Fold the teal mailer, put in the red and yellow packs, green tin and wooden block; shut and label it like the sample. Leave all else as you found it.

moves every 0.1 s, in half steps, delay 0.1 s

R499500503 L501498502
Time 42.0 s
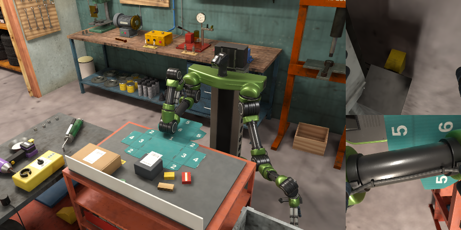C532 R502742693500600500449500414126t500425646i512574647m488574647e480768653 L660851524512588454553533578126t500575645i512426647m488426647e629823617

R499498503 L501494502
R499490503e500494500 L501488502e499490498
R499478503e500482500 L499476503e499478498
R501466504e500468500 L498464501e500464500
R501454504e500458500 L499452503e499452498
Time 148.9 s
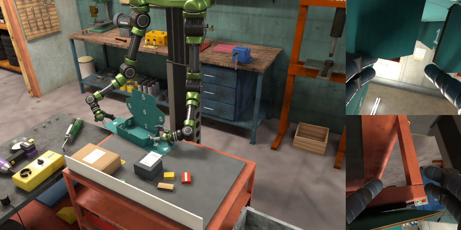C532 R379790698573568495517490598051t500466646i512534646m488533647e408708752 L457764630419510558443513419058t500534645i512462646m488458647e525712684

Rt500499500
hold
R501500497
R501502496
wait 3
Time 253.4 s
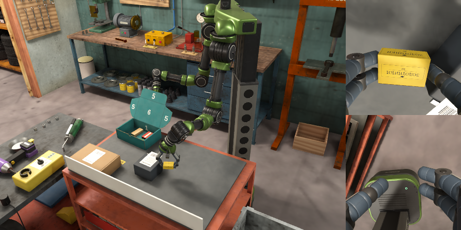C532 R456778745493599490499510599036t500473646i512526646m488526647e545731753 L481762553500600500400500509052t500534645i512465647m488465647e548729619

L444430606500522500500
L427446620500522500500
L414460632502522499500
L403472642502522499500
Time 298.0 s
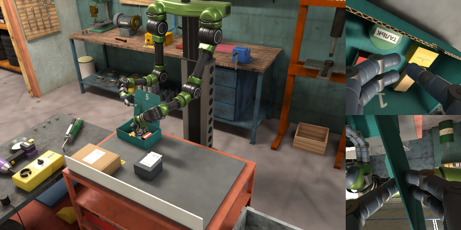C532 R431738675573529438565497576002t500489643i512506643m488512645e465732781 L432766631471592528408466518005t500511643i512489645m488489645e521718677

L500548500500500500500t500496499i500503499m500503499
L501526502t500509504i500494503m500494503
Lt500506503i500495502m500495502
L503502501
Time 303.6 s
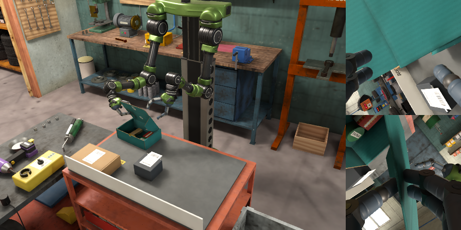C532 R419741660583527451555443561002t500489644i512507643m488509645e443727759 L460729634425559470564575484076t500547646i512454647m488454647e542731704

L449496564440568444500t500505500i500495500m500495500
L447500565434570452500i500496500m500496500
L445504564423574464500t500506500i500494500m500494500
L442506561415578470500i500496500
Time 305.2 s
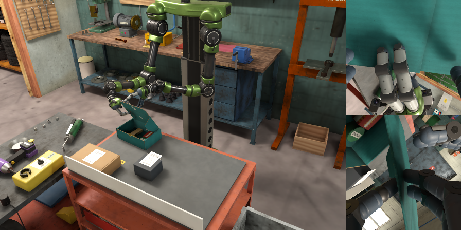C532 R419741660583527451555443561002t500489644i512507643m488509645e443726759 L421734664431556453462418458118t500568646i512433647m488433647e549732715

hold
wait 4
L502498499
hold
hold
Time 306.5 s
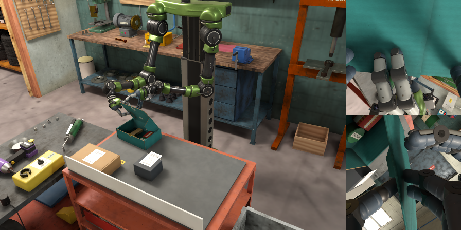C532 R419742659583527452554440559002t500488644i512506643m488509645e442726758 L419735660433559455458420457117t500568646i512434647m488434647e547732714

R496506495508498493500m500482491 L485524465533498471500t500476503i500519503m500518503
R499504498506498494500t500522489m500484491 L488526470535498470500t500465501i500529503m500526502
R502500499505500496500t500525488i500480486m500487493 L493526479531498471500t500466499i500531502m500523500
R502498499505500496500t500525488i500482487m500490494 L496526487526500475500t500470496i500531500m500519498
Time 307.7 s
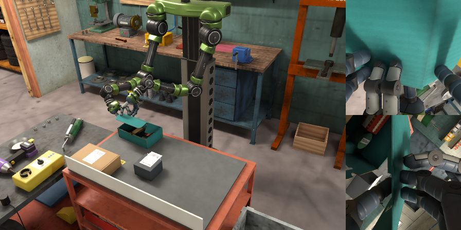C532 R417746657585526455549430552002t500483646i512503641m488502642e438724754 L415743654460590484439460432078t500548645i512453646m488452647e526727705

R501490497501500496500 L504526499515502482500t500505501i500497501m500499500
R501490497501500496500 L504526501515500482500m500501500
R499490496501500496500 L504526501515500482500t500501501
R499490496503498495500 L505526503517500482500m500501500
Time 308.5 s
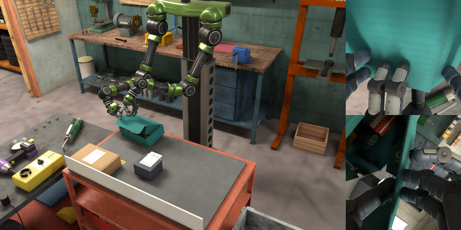C532 R416748656587524457544422546002t500484645i512507643m488501641e436722751 L415746654480598505433489427085t500556644i512454646m488453646e515722699

R483520478527500479500 L497534490543500465500t500493501i500496500m500498500
L503524497t500492501i500495500
Lt500490502
Lt500488502
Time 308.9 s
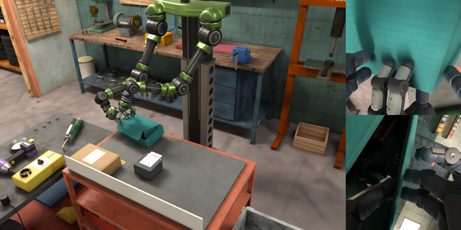C532 R414752653590519461533412533002t500485645i512508643m488502642e430716744 L414750652495597525433515428088t500558644i512453647m488453646e504714690

Lt500485502
Lt500483502
Lt500482502
Rt500528484i500482491m500489494 Lt500482501
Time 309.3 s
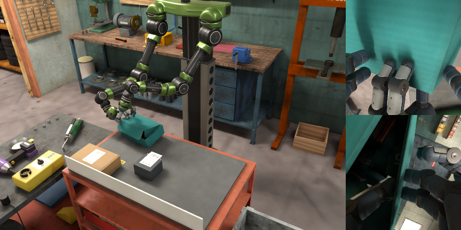C532 R414752653590520461533412533002t500485645i512507643m488502642e430716744 L414750652495597525433516428087t500556645i512452646m488452646e504713690

Lt500482501
Lt500482501
Lt500482501
L509510508t500482500
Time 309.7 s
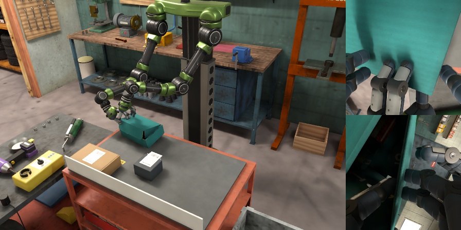C532 R414752653590519461533412533002t500486645i512507643m488502642e430716744 L414750652496597525433516428083t500552645i512452646m488452646e503713690

Lt500483500
hold
Lt500485500
hold
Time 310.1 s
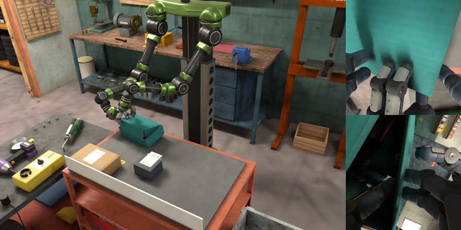C532 R414751653590519461533412533002t500486645i512507643m488503642e430716744 L414750652496597526433516428079t500548646i512452646m488452646e503713689

Rt500527485i500481490m500487493 L506504505t500486500
L504498501
Lt500487500
L505502503t500488500
R495494497498502501500 Lt500489500
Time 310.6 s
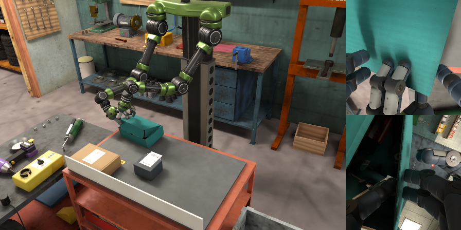C532 R414751653590519461534412534002t500486645i512507643m488503642e430716744 L413749652496597526433517428078t500546646i512452646m488452646e503712689

Lt500490500
Lt500491500
R503498501500500500500 L503498501500500500500t500492500
hold
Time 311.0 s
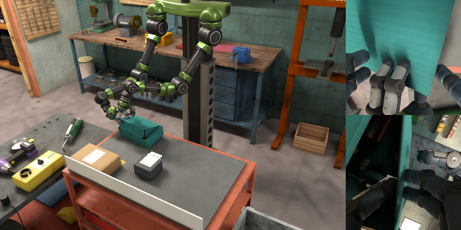C532 R414751653590519461534412534002t500486645i512507643m488504642e429716744 L413749651496597526433517428077t500546646i512452646m488452646e502712689

Lt500493500
Rt500526486i500482491m500485492 Lt500494500
Lt500495500
Lt500496500
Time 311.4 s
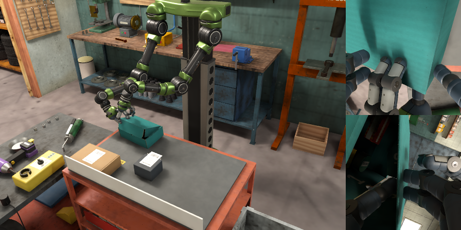C532 R414751653590519461533412533002t500486645i512506643m488504642e430716744 L413748651496597525433516428077t500546646i512452646m488452646e502712689

Lt500497500
Lt500497500
Lt500498500
hold
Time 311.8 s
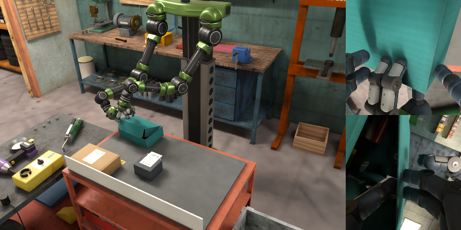C532 R414751653590519461533412533002t500486645i512506643m488504642e430716744 L413748651496597525433516428078t500547646i512452646m488452646e502712689

Lt500498500
hold
hold
Lt500498500
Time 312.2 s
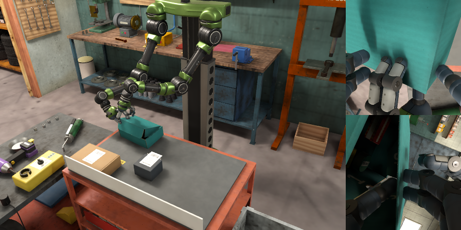C532 R414751653590519461533412533002t500486645i512506643m488504642e430716744 L413748651496597525433516428079t500548645i512452646m488452646e502712689

Lt500498501
Rm500484491 L505504503503498497500
L505500503505498494500
L504492501
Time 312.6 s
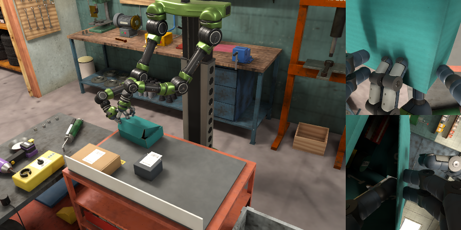C532 R414751653590519461533412533002t500486645i512506643m488504642e430716744 L413748651496597526433516428080t500549646i512452646m488452646e502712689

L502482499
L501474496t500497500
L499468496
L499462498
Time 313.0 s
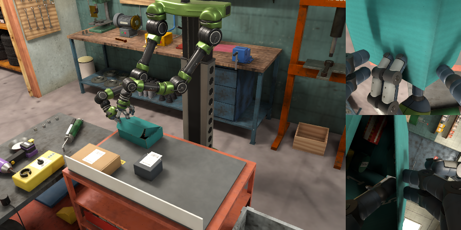C532 R414751653590519461533412533002t500486645i512505642m488505642e430716744 L413745650497596527434518428081t500550646i512452646m488452646e501710687

L503458501
Rt500525487i500485492m500481490 L503450501
L505450503t500501500
L503462501t500502500
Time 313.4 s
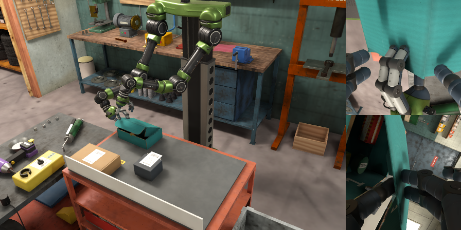C532 R414751653590519461534412534002t500486645i512504642m488505643e429716744 L413738650498596527434519427078t500547646i512452646m488452646e499709686

hold
L503490501
hold
hold
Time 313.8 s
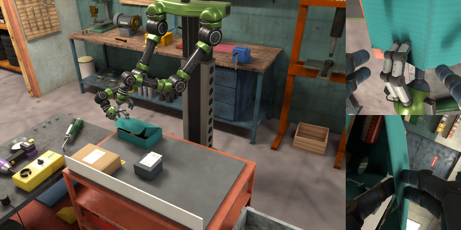C532 R414751653590519461534412534002t500486645i512504642m488505643e430716744 L413735650498596527434519427080t500549646i512452646m488452646e498707686

Rm500480489
hold
L503496497499494498500i500501500m500501500
L503482482502470493500t500496500i500504500m500504500
L504468467501442485500t500498500i500503500m500503500
L504456453502418480500t500494499i500505500m500505500
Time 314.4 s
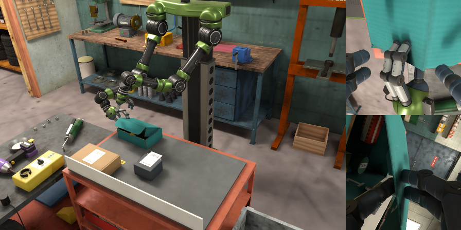C532 R414751653590519461534412534002t500486645i512504642m488505643e430716744 L413734650498596527437520425079t500548646i512452646m488453646e497707686

L504454446503408476500t500498500i500503500m500503500
L503454444503404476500t500495500i500504500m500504500
L504456446502404474500t500490500i500509500m500509500
Rm500480488 L504460448502404474500t500497500i500502500m500502500
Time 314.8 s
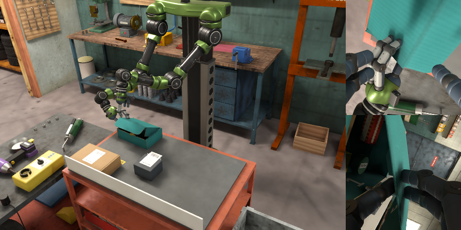C532 R414751653590519461534412534002t500486645i512504642m488505643e430716744 L413728642496596528480527406070t500544646i512457646m488457646e491699681

R505496503499500503500 L507464449501406477500t500492499i500506500m500507500
R507488508490500507500 L509468451496414493500t500502500i500499500m500499500
R512476513480500515500 L513472454485424511500t500499500i500501500m500501500
R517468520473500519500 L517476461476432531500t500502500i500501500
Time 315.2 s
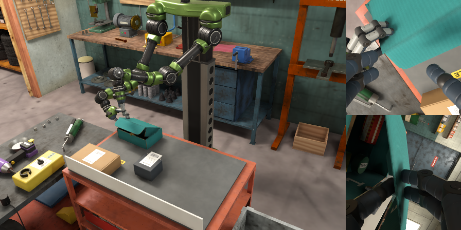C532 R414751653590520460535413535002t500486645i512504642m488505642e430717744 L413722633493596526532527409057t500537645i512462647m488463646e484687676

R520464523469500522500 L521478466472438545500t500498500i500503500m500502500
R521464527467500523500 L524484469477438552500t500495500m500503500
R521468527467500523500 L524488469486434555500t500497500i500503500
R522470529467500523500 L521494468498428559500t500495500i500504500m500504500
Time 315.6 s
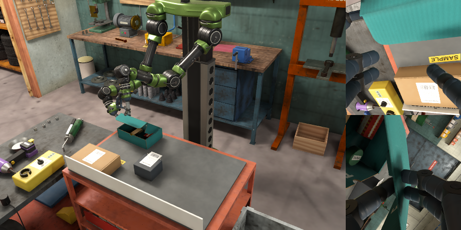C532 R416746657587524457544424548002t500486645i512504642m488505642e436722751 L415719627468594507558525423056t500537645i512463647m488463646e491696678

R524472528467500523500 L519500469512422565500t500488498i500511499m500510499
R524474530466500524500t500524488i500486493m500479488 L518504471526412569500t500498500i500501500m500501500
R524476530467500521500 L519508475540406571500t500492498i500507499m500507499
R522480529471498520500 L517508482547412563500t500502501i500501500m500501500
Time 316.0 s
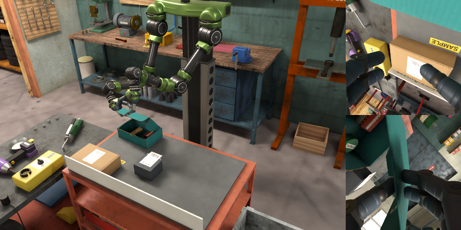C532 R420742661584527452553441560002t500486645i512504642m488505642e443727759 L417718621439578489572550452041t500528645i512470646m488470646e501707679

R518486524478498516500 L514510485550422551500
R515488520481500512500 L511508488551432542500m500500501
R512490519483500512500 L507510489551436536500t500501501i500499501m500499501
R514492519482500510500t500519492i500489495m500483490 L510510491554436531500t500496499i500502500m500502500
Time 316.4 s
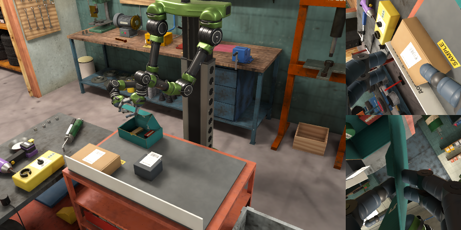C532 R422740665581528449558456568002t500486645i512505643m488505642e449729765 L418719618425561475563578501041t500529645i512471646m488471646e509712679

R514492519483500512500t500516493i500492496m500485491 L508510493558436525500t500499500i500502500m500502500
R514494519483500512500 L511510494562436522500t500495499i500503499m500504499
R514492519483500512500 L511512496566438521500t500499500i500503500m500503500
R514494519483500512500 L511512496566440515500t500496500i500503500
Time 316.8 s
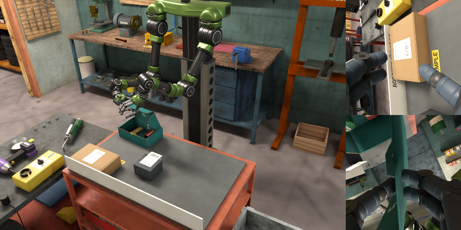C532 R424739667579528446561466572002t500485645i512505643m488504642e453731769 L419721616426558467542579545038t500527645i512473646m488472646e512713678

R514494519483500512500 L512514498566442508500t500500501i500501501
R514496519483500512500 L513512500566446504500t500496499i500502499m500503499
R515496520483500512500 L513514500570446501500t500499500i500502500m500502500
R519496526477500514500 L517520501582440493500t500497500m500502500
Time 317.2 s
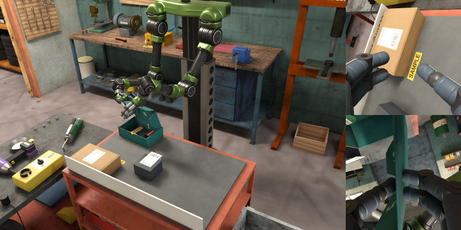C532 R426738670577528443563477574002t500485645i512505643m488504642e457731773 L421724616433566466516558580033t500525645i512475646m488475646e512712676

R522496529474500517500 L520528502595434482500t500499501i500502501m500502501
R518498524479500513500t500518493i500489495m500485491 L525536505600436470500t500496499i500502500m500503500
Rt500521491i500487494m500483490 L526544509597442461500t500489497i500508498m500508498
Rt500523488i500484492m500481488 L527550512588452455500t500499500i500501500m500501500
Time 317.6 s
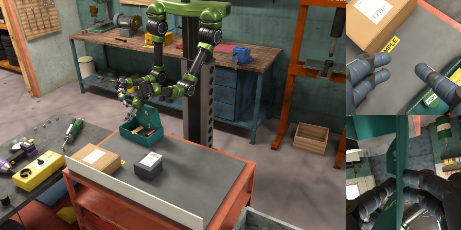C532 R429738674575528440565491576002t500485645i512506643m488504642e462732779 L424728616448583481487514598028t500522645i512477647m488477647e511708669

Rt500525487i500483491 L528556516579458452500t500494498i500506498m500506498
R501498502498498501500i500482491m500480487 L526562521570466448500t500502502i500501501m500501501
L526570523559466448500t500497500i500502500m500503500
L531574530545452456500t500489496i500509498m500509498
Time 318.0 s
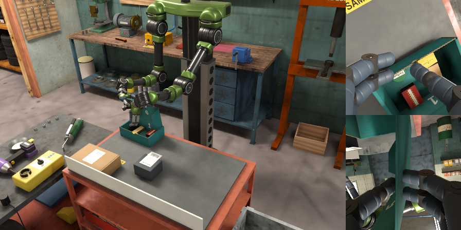C532 R429738674575527439565493576002t500486645i512506643m488504642e463732779 L428738619472595513461476589017t500516644i512482645m488483645e507699661

L536580541531432465500t500498501i500503501m500503501
L544586551521416472500i500503501m500502501
L545582557515412476500t500502502i500499501m500499501
L535560545512434484500t500493497i500506498m500506498
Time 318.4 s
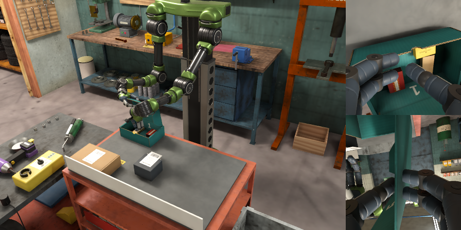C532 R429738674575527440564494577001t500486645i512505642m488504642e463732779 L433750624487595528430471565009t500513644i512486646m488486646e510703663

R503498501 Lt500501500i500501500m500501500
Li500500501
Lm500497501
L501500502m500498501
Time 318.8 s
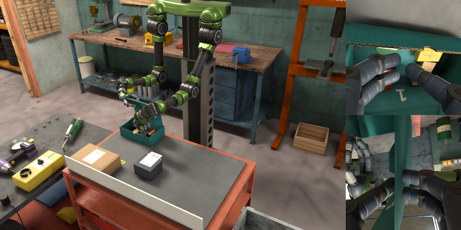C532 R429738674575527440564494577001t500486645i512505642m488504642e463732779 L437758630485595529413474541007t500512644i512488646m488488646e517713672

Lt500501501
hold
hold
R503496503 L503498503
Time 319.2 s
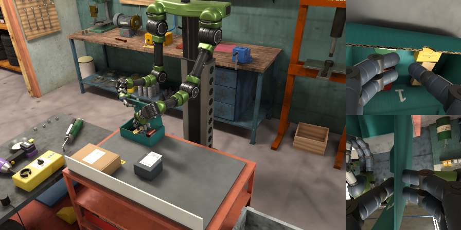C532 R429738674575527440564494577001t500486645i512505642m488504642e463732779 L437758630485595529413474541011t500515646i512487647m488486647e517713673

R503496503
hold
hold
L513510521503498489500
R503498501 L522522537503496478500
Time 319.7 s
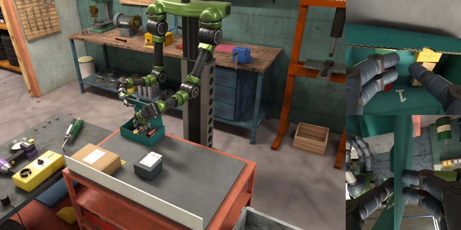C532 R429737675575527440564494577001t500486645i512505642m488504642e463732779 L437758630485595529413474541011t500515646i512487647m488486647e517713673

L527536544505496475500
L522546535505498482500
L513556521503500489500
L507562508
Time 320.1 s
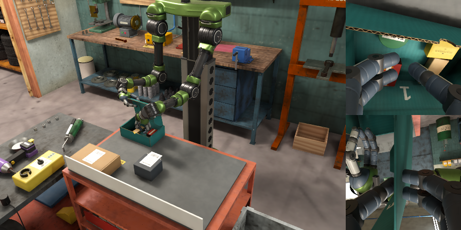C532 R430737675575527440564494577001t500486645i512505642m488504642e463732779 L441764636496595531410483539011t500515646i512487647m488486647e518715676

L503552501
L502536499
L501522502
L503516503
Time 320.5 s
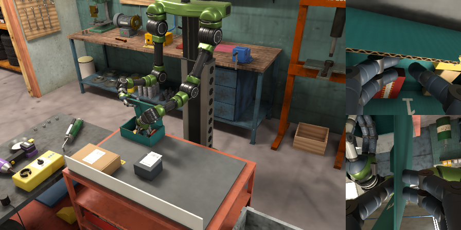C532 R429738674575527440564494577001t500486645i512505642m488504642e463732779 L441772636498595531409485539011t500515646i512487647m488486647e517715676

L507510508
L511506513
L512504517i500498501
L515504520i500497501
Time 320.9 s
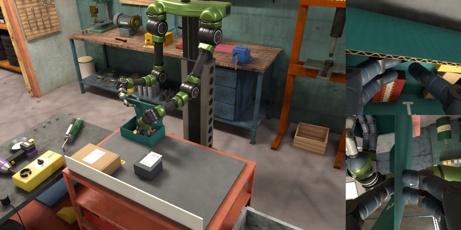C532 R430738675575527440564494577001t500486645i512505642m488503642e463732779 L442773637497595531409485539010t500515646i512489646m488486647e518716676

L516502522i500496502
L516502522i500495502
L516502524i500494502
L516502522i500493503
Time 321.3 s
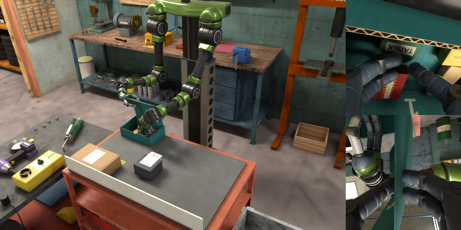C532 R429738675575527440564494577001t500486645i512505642m488503642e463732779 L444774640497595531409485539010t500515646i512490645m488486647e520718679

L514492517
L509482510i500493503
L503464501i500493503
L496450493i500497501
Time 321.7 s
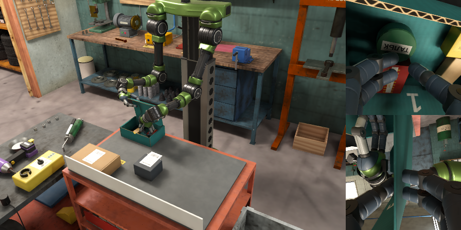C532 R429738674575527440564494577001t500486645i512505642m488504642e463732779 L446772643498595531409485540012t500515646i512484648m488486647e522720681

L491436486i500502499
L488432483i500504498
L491446486
hold
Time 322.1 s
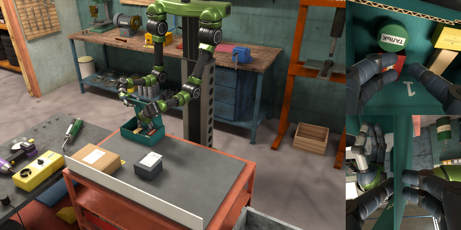C532 R429737674575527440564494577001t500486645i512505642m488504642e463732779 L444763640497595531409485539012t500515646i512485647m488486647e521719680

hold
hold
hold
hold
L477476480495526512500t500503500i500497500m500497500
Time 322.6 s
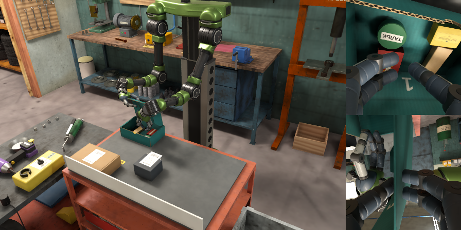C532 R430738674575527440564494577001t500486645i512505642m488504642e463732779 L444760640498595531409485539012t500515646i512486647m488486647e520718679

L454454460491554524500t500504500i500496500m500496500
L436434445488576533500t500505500i500495500m500495500
L434428443484584535500
L440426450477580539500t500505500i500495500m500495500
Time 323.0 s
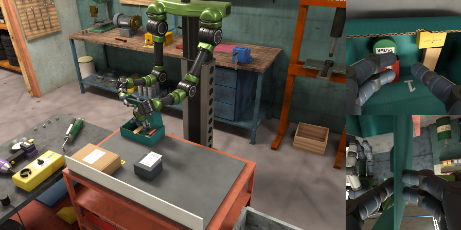C532 R430738674575527440564494577001t500486645i512505642m488504642e463732779 L437754633495596528426477563019t500519646i512482647m488482647e513711672

L447424460467570542500t500503500
L457426472456556548500t500506500i500494500m500494500
L464428480446546553500t500503500i500497500m500497500
L472432486435542554500t500506500i500494500m500494500
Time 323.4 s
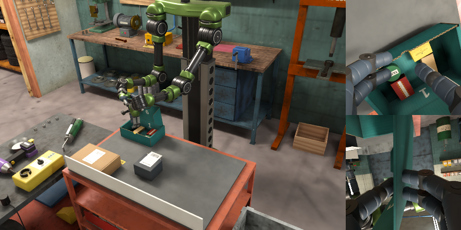C532 R429738674575527440564494577001t500486645i512505642m488503642e463732779 L428743626480597514460479589029t500524646i512477647m488477647e505700665

L476434491427544555500t500503500i500497500m500497500
L480438496417550550500t500507500i500493500m500493500
L484442501409556544500t500503500i500497500m500497500
L487446506402566534500t500507500i500492500m500493500
